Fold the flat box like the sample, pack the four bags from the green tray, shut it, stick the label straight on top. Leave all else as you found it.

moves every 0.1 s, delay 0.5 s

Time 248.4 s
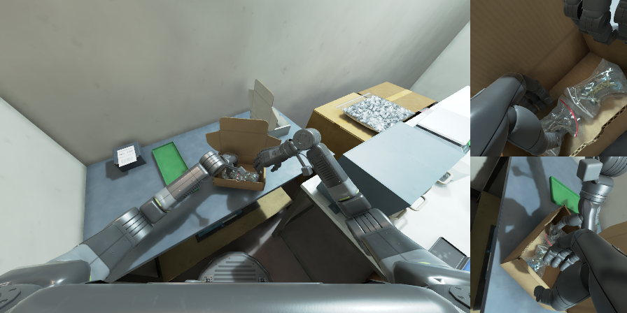C550 R528637347502598517400503494038t515520624i521573625m504574625r487574622l473576609e585611279 L491654359507600504463507407040t515481624i521426625m504426625r488426622l473423609e419616282 E500550

hold
hold
hold
hold
hold
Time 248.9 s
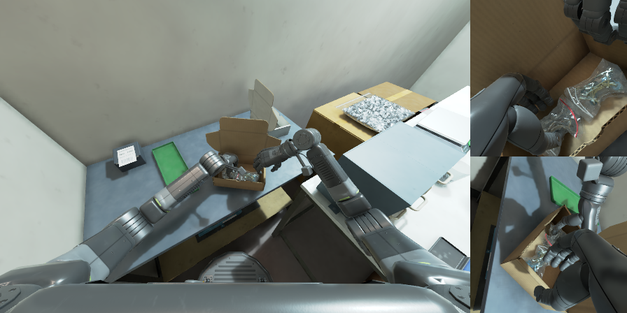C550 R527637347502598517400503494038t515520624i521573625m504574625r487574622l473576609e585611279 L491654359507600504463507407040t515481624i521426625m504426625r488425622l473423609e419616282 E500550

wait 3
R500512499t500501500r500497500l500497500 L500477499t500501500i500498500m500498500r500498500l500498500
R500525499t501507499i500498500m500498499r500494500l500494500 L500455499t500502500i500497500m500497500r500497500l500497500
R500532498t500502500i500499500m500498500r500498500l500499500 L500444500e497485519
R500530498t500504500i500496500m500495500r500495500l500496500 L501445500500499500500t500501500i500499500m500499500r500499500l500499500e500483521
R500518499i500496500r500495500l500496500 L501446501500497501500
R499506499t500503500i500494500m500495500 L501445501500495502500t500499500i500501500m500501500r500501500l500501500
Rt500503500m500495500r500495500l500495500 L500445501500495502500t501495500
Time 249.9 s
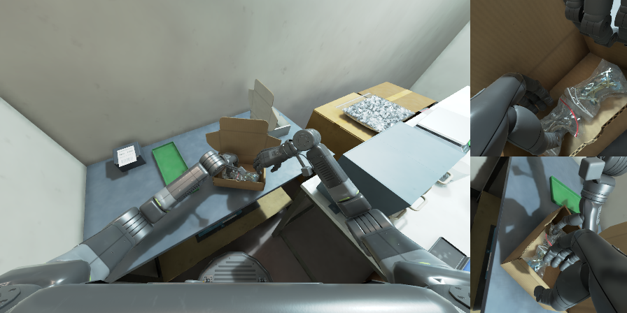C550 R528641347502598517400503494038t515521624i521573625m504574625r487573622l473575609e585612277 L491648359508600505463507407041t515481624i521425625m504425625r488425622l473422609e419615284 E500550

Rt500506500i500496500m500495500r500495500l500495500 L500445502500495502500t500499500m500501500r500502500l500502500
Rt500503500i500496500m500495500r500495500l500495500 L500445502499495502500t500497500i500501500r500501500e508469528
Rt500505500i500496500m500495500r500495500l500494500 L500446502499495502500t500501500i500502500m500501500r500501500e503460530
Ri500496500m500495500r500496500 L499449505500495502500t500497500i500501500l500501500e499455528
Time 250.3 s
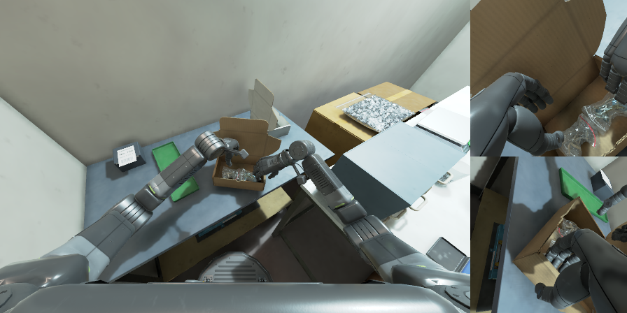C550 R528651347502598517400503494029t515525624i521569625m504569625r487567622l472569609e584614275 L491626359506600505466507406044t515483624i521423625m504424625r488423622l473421609e421608293 E500550

Rt500503500i500496500m500495500r500495500l500494500 L498454510500494501500t500499500i500501500m500502500r500502500l500502500e501457524
R500499499t500504500i500501500m500495500r500495500l500494500 L496467519500494501500t500498500m500501500e500463518
Rt500504500m500495500r500495500l500494500 L494480530500494501500t500494499i500503500m500502500r500502500l500502500e501468514
R497499503500498500500t500504500m500500499r500495500 L490492541500493500500t500501500i500499500m500499500
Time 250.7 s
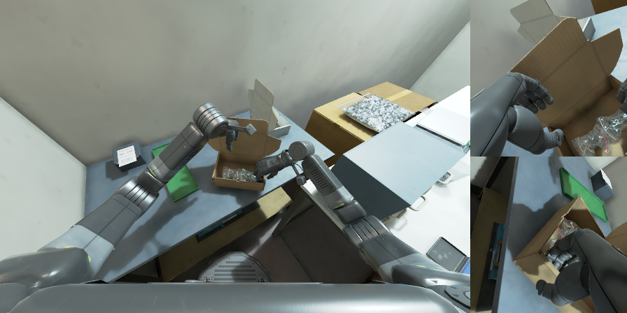C550 R527651346502598517400503494018t515530624i521564625m504563625r487561622l472563609e584614275 L491603360503600505473506404040t515480624i521424625m504425625r488424622l473422609e424595304 E500550

R494499507500496500500t500504500m500501499 L489499545501493500500t500496499i500502500m500501500
R492499510500495500500t500507498i500496499m500497499r500501500l500502500 L492501530501496500500t500503500m500501500
R492499510500494500500t501517493i499491497m501493498
R491499509501494500500t502526488i499486495m501491497
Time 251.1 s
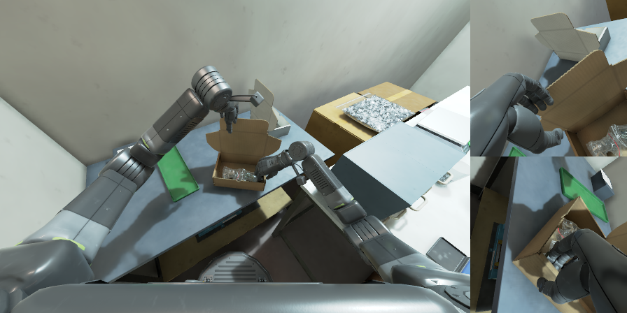C550 R528651346502598517400503494011t515534624i521562625m504557626r487555622l472556610e584614275 L491587367501600505481505402037t515478624i521426625m504426625r488426622l473424609e424579312 E500550

R492498508501494500500m501491496r500499499
R494498505i500488496r501497499
Rm500490496
hold
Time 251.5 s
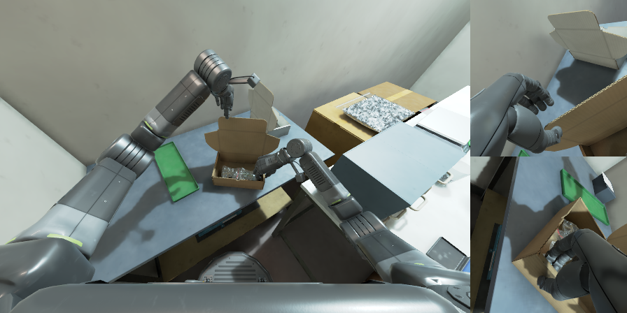C550 R525651350501599517401503489007t516537624i521561625m504556625r487553622l472555610e580613280 L487587381500600505489505401034t515476624i521428625m504427625r488427622l472425609e426575314 E500550

Rr500499499
hold
hold
hold
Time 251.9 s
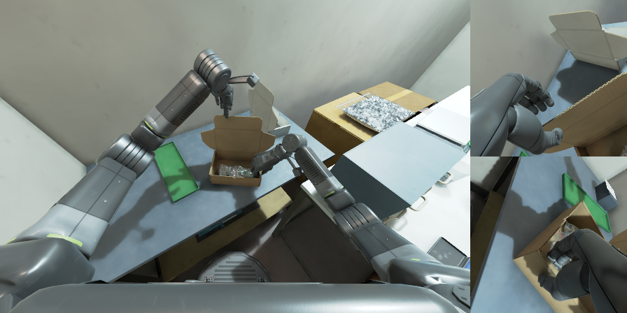C550 R523651353500598518402503482004t517539623i521560624m505556625r488553621l472556610e578611283 L487587381500600505488505401036t515478624i521428625m504428625r488427622l472425609e426575313 E500550

hold
L502509501500502500500m500501500r500502500l500502500
L504519503500504500500t500498500m500501500r500504500l500503500
L505525504500505500500t501489498i500505499m500502499
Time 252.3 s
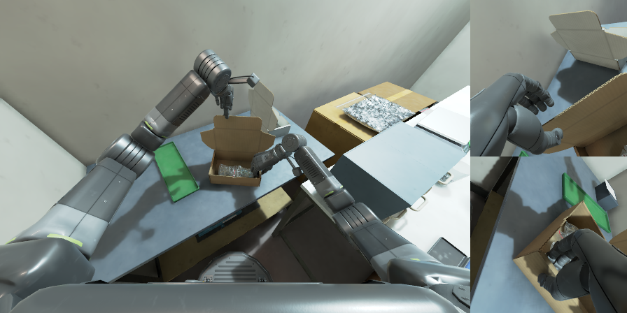C550 R523651353499598518402503482004t517539623i521560624m504555625r488552621l472556610e578611283 L487587381500600505488505401036t515478624i521428625m504428625r488427622l472425609e426575313 E500550

L504522503500505500500t500497500i500503500m500503500
Rt500522490m501490495r500498499 L502514501t500493499i500504500
Lt499503502i501499501m500500501
Lt500497500i500501500m500501500
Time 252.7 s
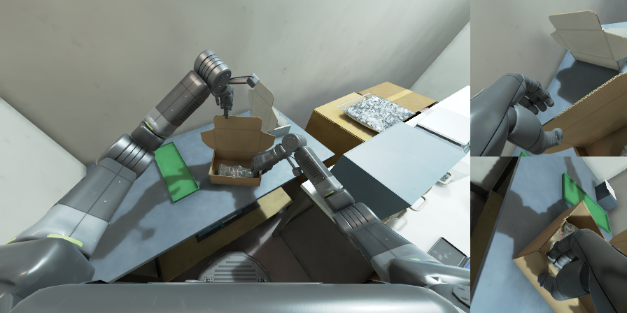C550 R523651353500598518402503482004t517539623i521560625m504555625r488553621l472556610e578611283 L488589382500600505487505401035t515478624i521428625m504428625r488428622l472426609e426577313 E500550

Lt501490498i500506499m500503499r500505500l500506500
Lt500497500i500504500m500505500l500505500
Lt499499501i500503501r500505500l500505500
Lt499502502i500502501m500503501r500505500l500505500
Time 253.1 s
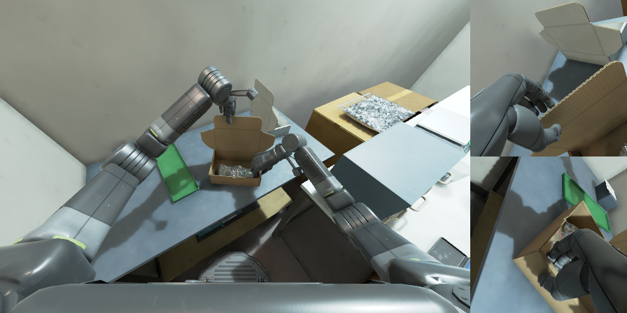C550 R523651353499598518402503482004t517539623i521560624m504555625r488552621l472556610e578611283 L489597383500600505481505402025t515471623i521432625m504431625r488431622l472428609e426580312 E500550

Lt500499500i500504500m500504500r500505500l500505500
Lt500496500i500506500m500505500r500505500l500505500
Lt500495500i500506500m500505500r500505500l500505500
Li500505500m500505500r500505500l500505500
